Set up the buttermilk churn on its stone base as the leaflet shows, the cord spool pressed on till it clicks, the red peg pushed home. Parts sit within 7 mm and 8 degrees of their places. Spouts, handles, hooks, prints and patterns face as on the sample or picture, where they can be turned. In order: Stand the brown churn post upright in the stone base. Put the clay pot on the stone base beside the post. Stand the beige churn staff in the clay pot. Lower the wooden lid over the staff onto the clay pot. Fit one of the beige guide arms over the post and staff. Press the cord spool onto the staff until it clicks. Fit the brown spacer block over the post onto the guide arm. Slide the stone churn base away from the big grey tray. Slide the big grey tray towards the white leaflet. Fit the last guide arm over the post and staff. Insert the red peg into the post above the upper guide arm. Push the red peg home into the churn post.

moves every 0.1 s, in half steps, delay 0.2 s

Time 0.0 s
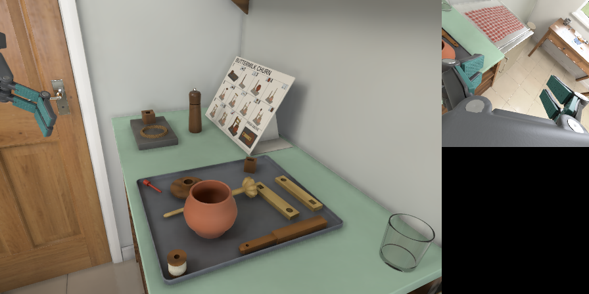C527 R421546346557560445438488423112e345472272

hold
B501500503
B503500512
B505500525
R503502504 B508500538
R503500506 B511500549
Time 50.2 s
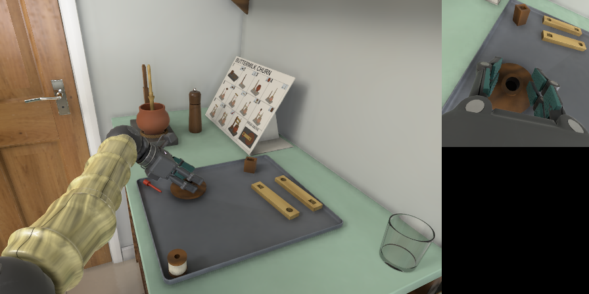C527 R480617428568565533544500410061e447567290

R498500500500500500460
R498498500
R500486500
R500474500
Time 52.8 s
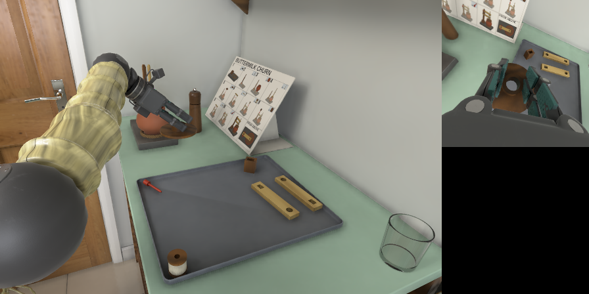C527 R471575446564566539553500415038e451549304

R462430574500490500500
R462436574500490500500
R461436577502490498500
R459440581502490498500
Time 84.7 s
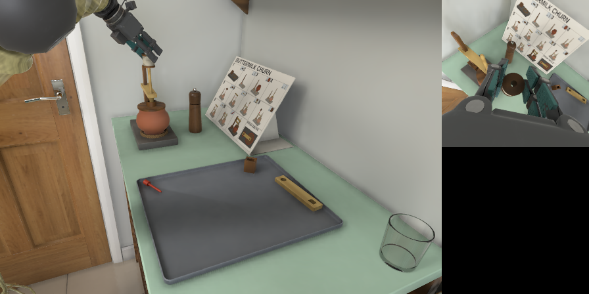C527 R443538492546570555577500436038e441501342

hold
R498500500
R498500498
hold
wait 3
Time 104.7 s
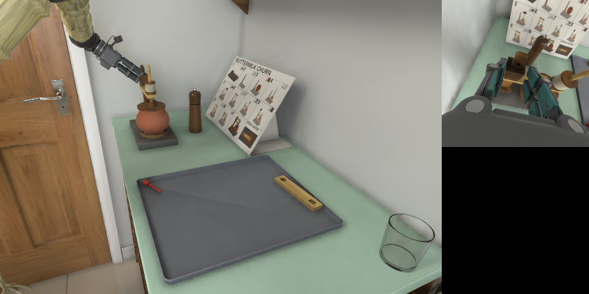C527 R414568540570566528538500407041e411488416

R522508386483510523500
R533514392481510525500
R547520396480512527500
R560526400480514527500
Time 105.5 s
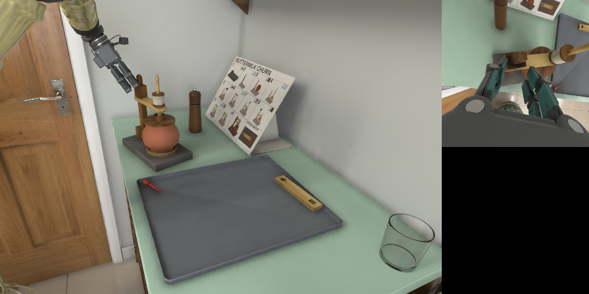C527 R422567497547588509528495404041e430489380

R610570423480536527500
R611572427482536527500
R613582433484536527500
R618584436486536526500
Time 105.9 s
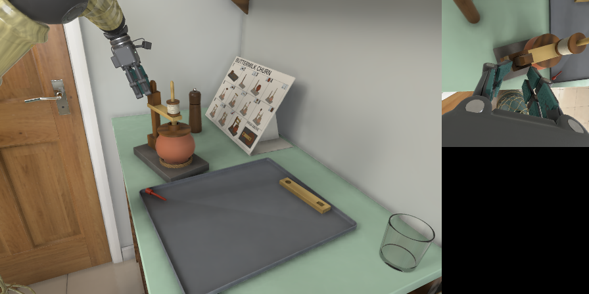C527 R436567484535594499513495401042e438496367

R621578440489534522500e541560478
R610552447494534515500e533550479
R595540456497530508500
R563542475499518506500
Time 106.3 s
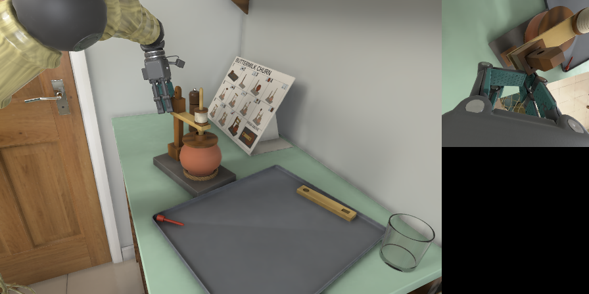C527 R461577470518597483487486402029e444505361

R536540487501506508504
R519538491505502507500
R515538492507500507504
hold
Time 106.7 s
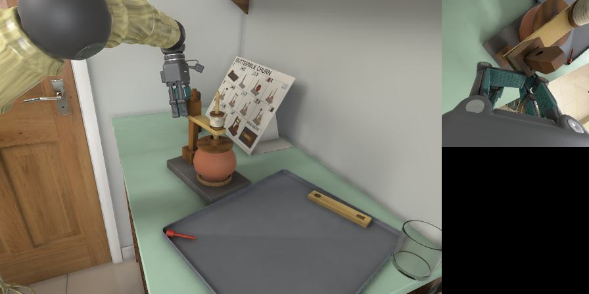C527 R471578466515596477474481405029e446507361

hold
R508504501500500500500
hold
R508508499
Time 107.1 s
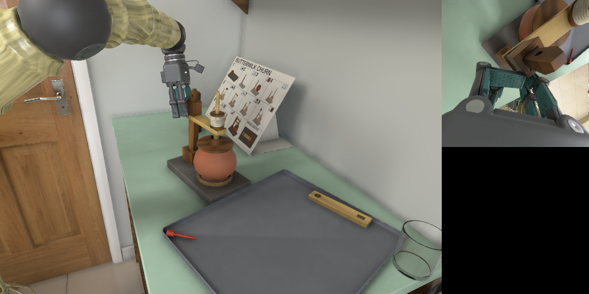C527 R471578465515596477473481405029e446507361

hold
hold
hold
R499508496500502502538
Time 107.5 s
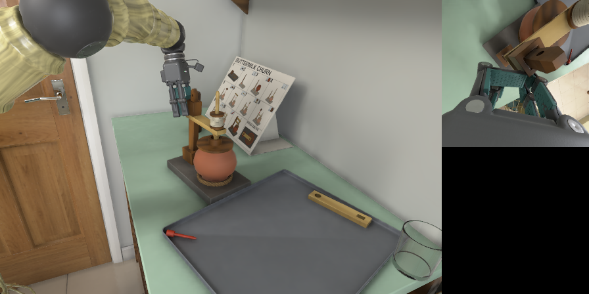C527 R471578466516596476474481405028e445506362

R492506499
R486504500502500502500
R480498503
R473492506
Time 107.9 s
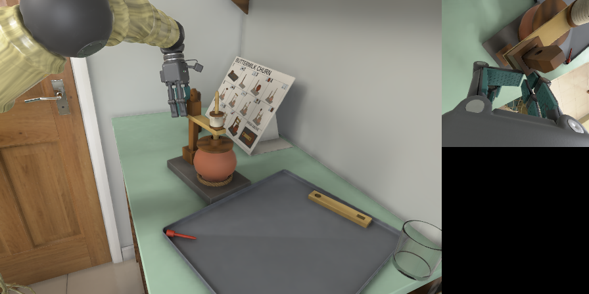C527 R470578466516596476473480406051e445506362

R465492511
R461494512
R463494509
R469494507
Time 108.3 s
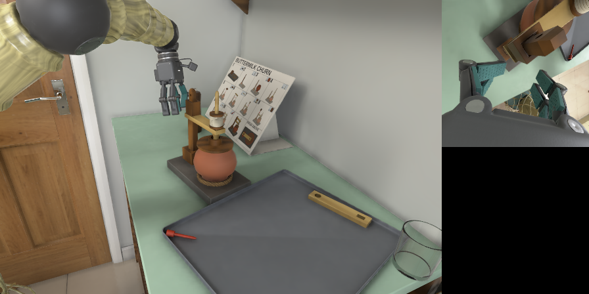C527 R465577467515596477474481405078e444504362

R475494506
R486496504
hold
hold
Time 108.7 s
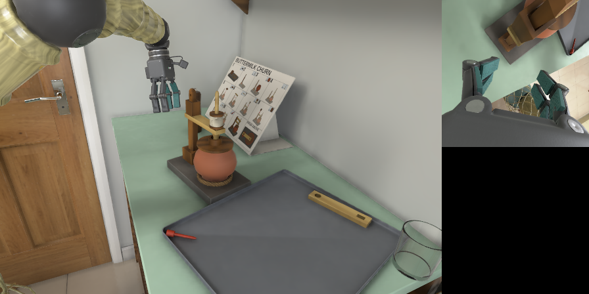C527 R458576469515596477474481405081e443502363

hold
R498500500
hold
hold
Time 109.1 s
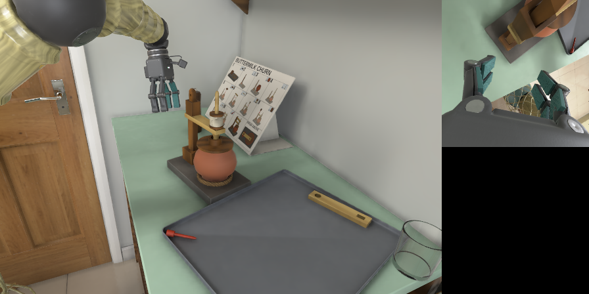C527 R458576469515596477474481405082e442502363

hold
R502502502502496498492
R507506503505490495500
R510512501511482492500
R512518496513476490500
R513520492514474486500
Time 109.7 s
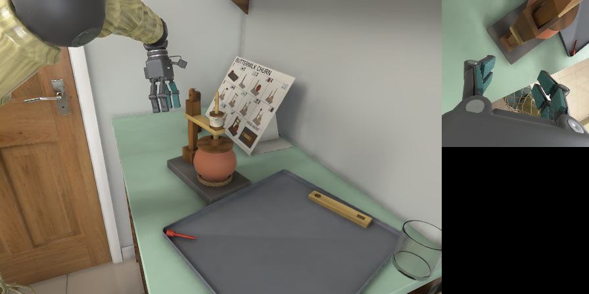C527 R459576469518596479476483404082e443502362

R513522490516472484500e514522445
R510524488516472484500
R510526486514472484500
R510524484513472482500
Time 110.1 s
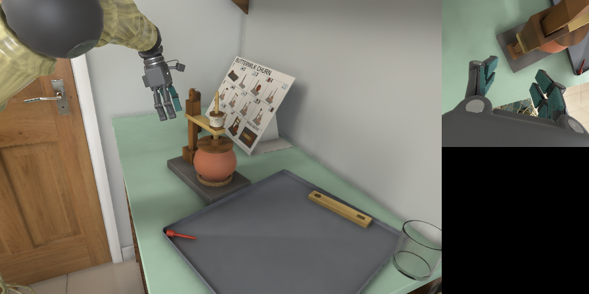C527 R461580468528596491492493401074e445506353

R508524485513470480500
R508524483511472478500
R508526483511474478500
R508528485511474478500
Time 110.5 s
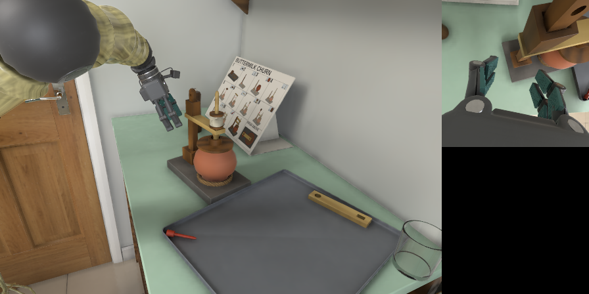C527 R464586465542590511516504401074e447511341

R510528482511474478500
R510528482509474476500
R510530484508474475500
R510530488508476475500
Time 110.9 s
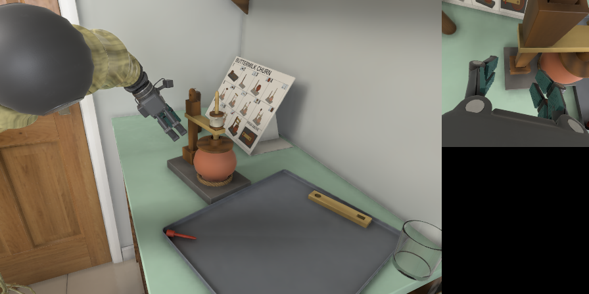C527 R466592461553581527536507407074e448517329

R511530490508478475500
R509526495507482477500
R508522497505486481500
R508516499504490487500
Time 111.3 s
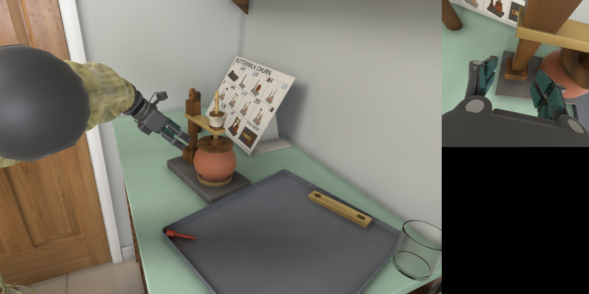C527 R468598458561568541553504415074e450526320

R504510501501494492500
R502504500
hold
R500500500
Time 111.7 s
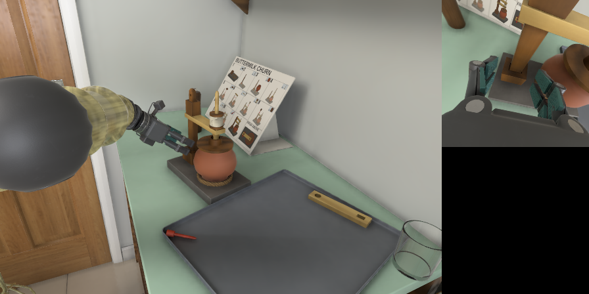C527 R470602458564560548560500420074e451531317

hold
hold
hold
R507510507
R518520513502498500500
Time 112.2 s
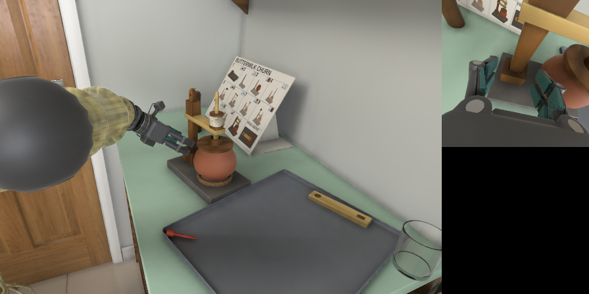C527 R470602458564560548560500420074e451531317

R525530519
R527532518
R523528517
R516526516
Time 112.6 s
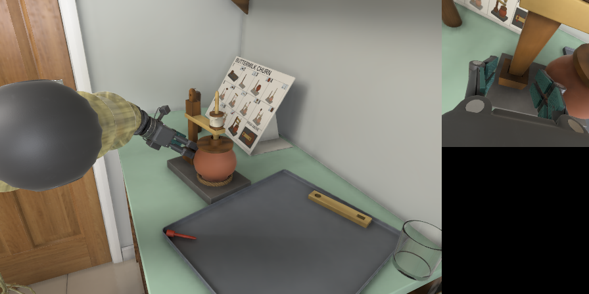C527 R474606460564560549561501420074e452533319

R514520512
R511516508
R507508505
hold
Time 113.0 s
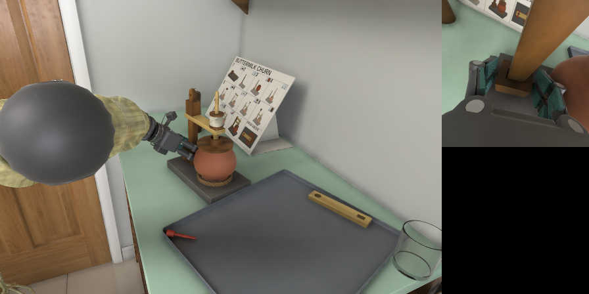C527 R479612463564560549561501420074e454534323

hold
R498498500500500500460
R498500500500500500460
R498500500500500500460
R498500500500500500460
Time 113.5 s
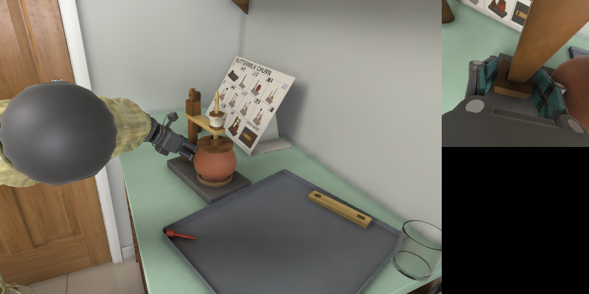C527 R479613464564560549561501421074e455535324

R498500502500502500490
R492500511500502500490
R485500522500502500490
R473500538500504500500
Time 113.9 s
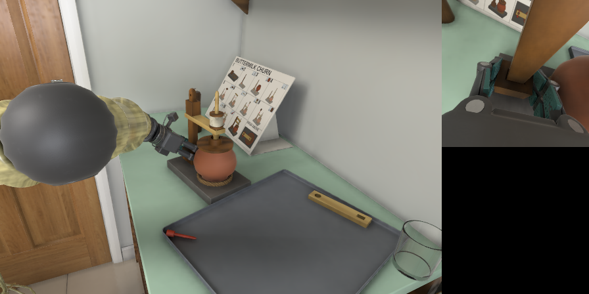C527 R479613464564560549561501421060e455535324

R465498550500504500500
R458498559500504500500
R457498565500504500500
R455498565500502500500
